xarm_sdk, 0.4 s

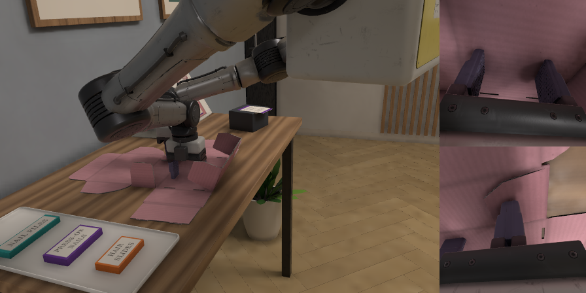R 613 -83 803, 0 0 -100, 40 -92 0, 0. L 480 -13 795, 0 0 -100, -92 -40 0, 70. Base. Camera -195 646 1207, 61 -72 -34, -78 -63 -5
right.set_servo_cartesian([612.5, -83.0, 803.3, 179.9, 0.0, 23.7])
right.set_gripper_position(0)
left.set_servo_cartesian([479.9, -13.4, 794.8, 180.0, 0.0, -66.6])
left.set_gripper_position(630)
base.move(0.0, 0.0, 0.0)

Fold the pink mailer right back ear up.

right.set_servo_cartesian([638.7, -88.5, 840.8, 177.0, -2.6, 39.1])
right.set_gripper_position(4)
left.set_servo_cartesian([479.7, -11.4, 785.9, 180.0, 0.1, -66.5])
left.set_gripper_position(632)
base.move(0.1, 0.0, 0.0)
